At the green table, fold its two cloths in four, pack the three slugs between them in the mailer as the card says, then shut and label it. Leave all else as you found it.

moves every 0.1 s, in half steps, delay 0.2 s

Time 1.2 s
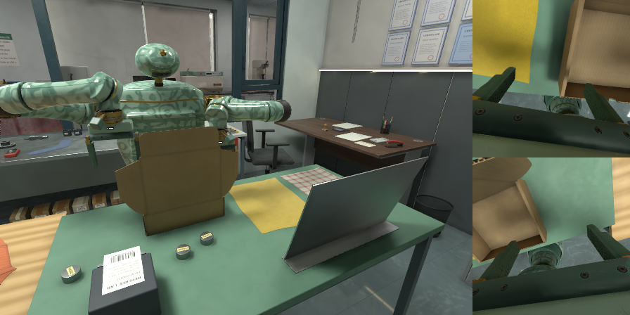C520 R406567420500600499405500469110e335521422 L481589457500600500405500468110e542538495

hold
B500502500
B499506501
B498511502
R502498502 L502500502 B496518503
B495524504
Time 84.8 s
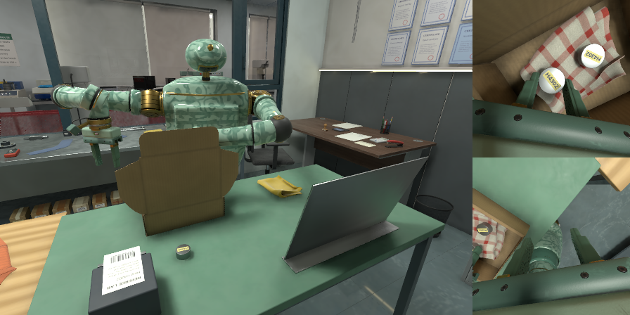C520 R387576440500600500403500525061e333524488 L460612434495597477403501526039e534550453

hold
hold
hold
L500454500
L504410502
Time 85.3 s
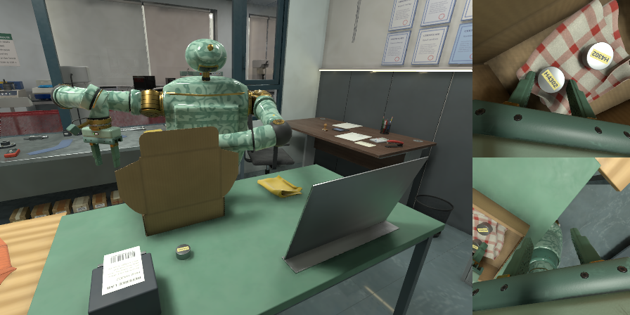C520 R387576440500600500403500525061e333524488 L460615435494597477403500526052e534551454

L513396509500502498500
L527414518502506498505
L550440531506512498500
L573464543508516499510
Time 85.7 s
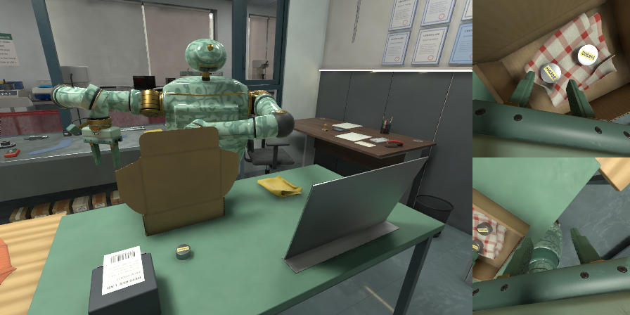C520 R387576440500600500403500525061e333524488 L462599436494597477404500527052e538538452

L591480554508518497500
L596488559508520497503e596500534
L597492555508522499500
L593496544506520500500
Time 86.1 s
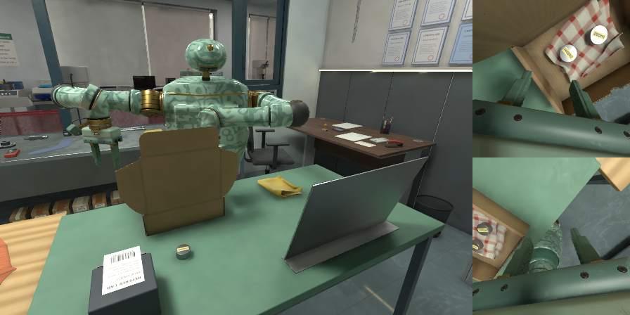C520 R387576440501600500403501525061e333524488 L477591445492598482407500537065e556534458

L588498526500520504500
L582500509495518508503
L573500485489518513500
L565502464483516517500
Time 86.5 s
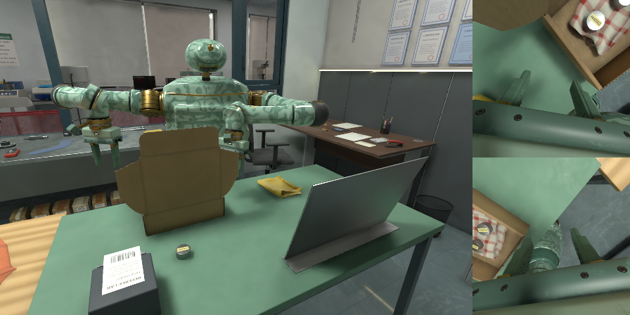C520 R387576440501600500403501525061e333524488 L496591453487598485414497551068e576538471

L556504446479514521500
L549504433478514523500
L539506422479516521500
L528508414481518517500
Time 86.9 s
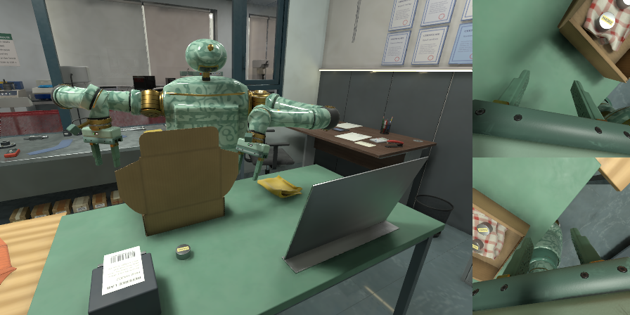C520 R387576440501600500403501525061e333524488 L509591444472593475421493561068e590545488

L515510403485518515500
L503512398487518513500
L489514397487518511500
L474514402489520511500
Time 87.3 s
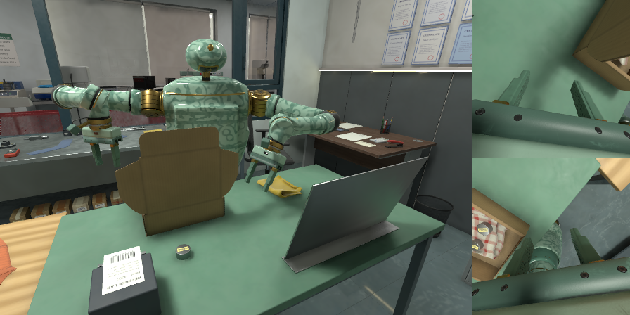C520 R387576440500600500403500525061e333524488 L514593425458586470431492572068e590550489

L456512411489520509500
L439512422489520509500
L420510435489520509500
L406510444489520509500
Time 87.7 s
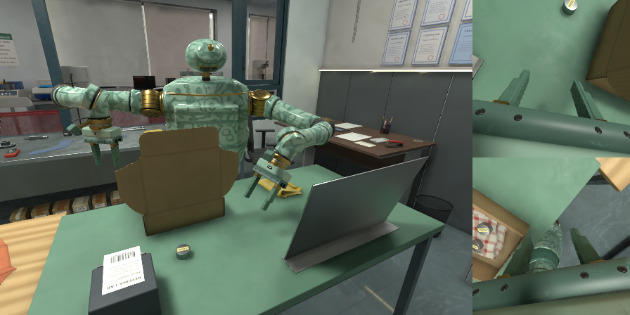C520 R387576440500600500403500525061e333524488 L509597406448580471443493582068e579556477

L395508451489520509500
L391508453489520509500
L389508454491520509500
L389508454491520509500
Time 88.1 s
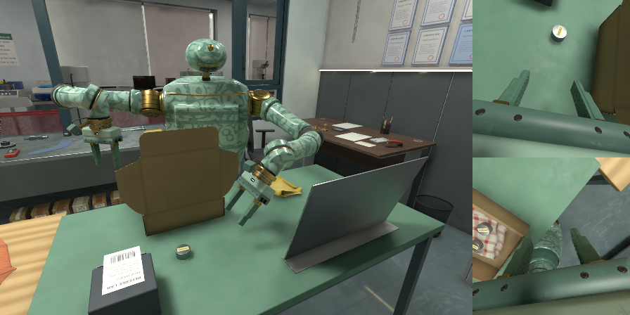C520 R387576440500600500403500525061e333524488 L487600392437574475458496591068e561562466

L389508452489520509500
L397508457489518509500
L431504475494510506500
L470500494
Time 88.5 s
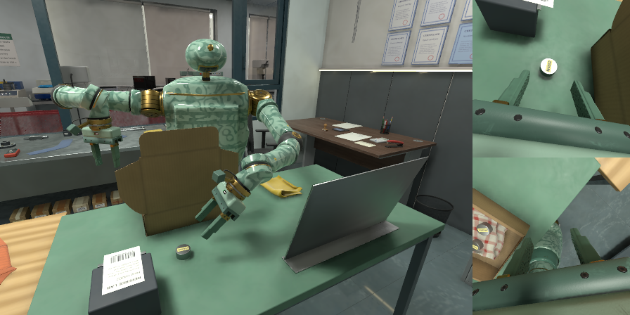C520 R387576440500600500403500525061e333524488 L468602383430568480471499596068e536563458

hold
L498496502
L496500500
L496516500
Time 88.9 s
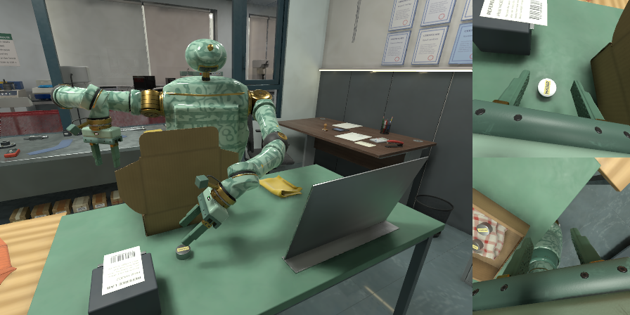C520 R387576440500600500403500525061e333524488 L462602381428567480474500596068e533563457

L500534502
L502542502
L502544500
L500542500
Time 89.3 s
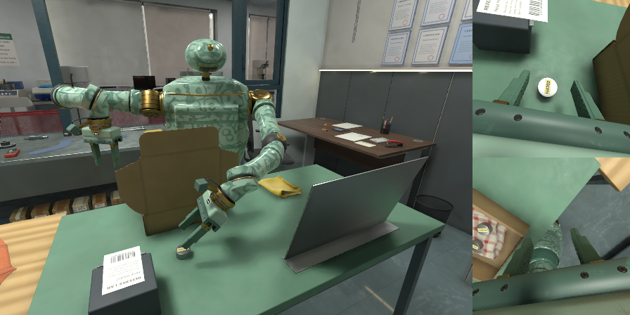C520 R387576440500600500403500525061e333524488 L462608381428567480474500596068e530565458

L500540502
L500524502
hold
L500500500
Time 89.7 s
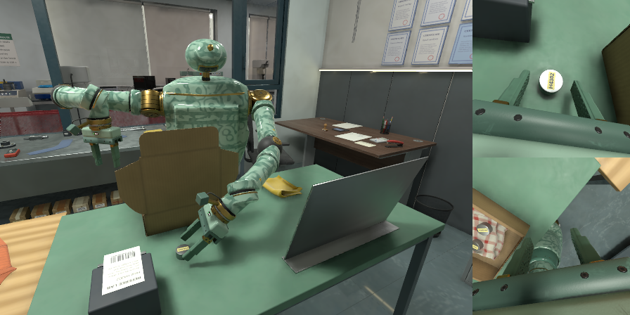C520 R387576440500600500403500525061e333524488 L462616381428567481474500596068e527567458

L500500500500500500479
hold
hold
hold
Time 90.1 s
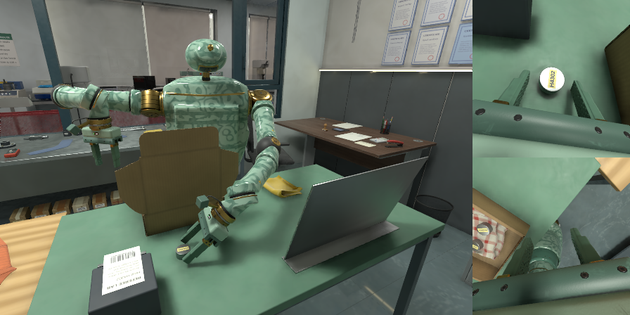C520 R387576440500600500403500525061e333524488 L462616381428567481474500596047e526567458

L502498502500500500479
hold
hold
hold
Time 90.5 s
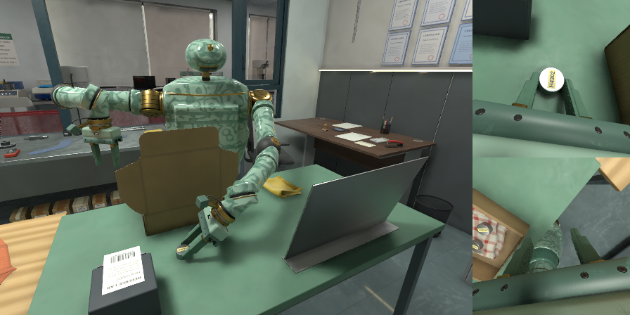C520 R387576440500600500403500525061e333524488 L462616381428567481474500596039e527567459

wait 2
L502454502e526482494
L510414505
L535412516500500498500
L562440530500500496500
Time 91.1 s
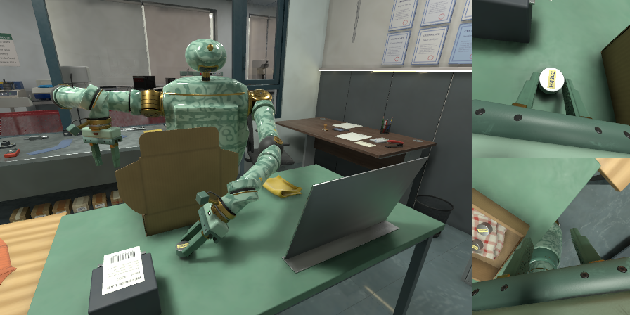C520 R387576440501600500403501525061e333524488 L463608381429567480473500596039e532564458

L586466540502498496500
L599482547504498494500
L605490551504498494500
L607488551502498494500e599488547
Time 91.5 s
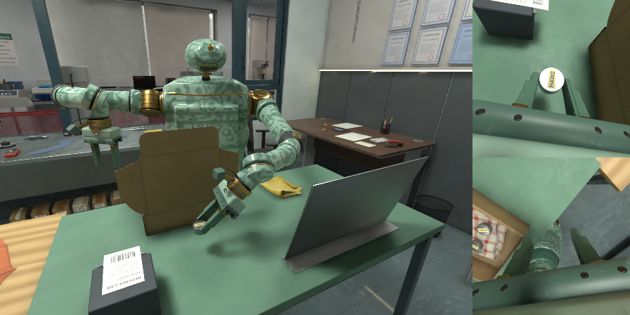C520 R387577440501600500403501525061e333524488 L479600389432570480471500596039e552563462

L607488551502498494500
L603488553503498492500
L590490560505498492500
L576488569505498492500
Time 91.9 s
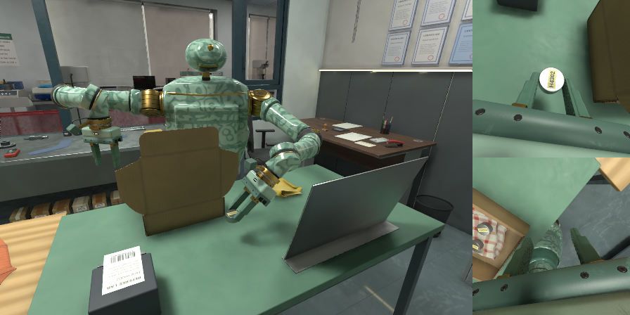C520 R387576440501600500403501525061e333524488 L503597401436574479469500595039e572561473

L559486582503498492500
L542484593502498494500
L523484602505498492500
L507482607505498490500
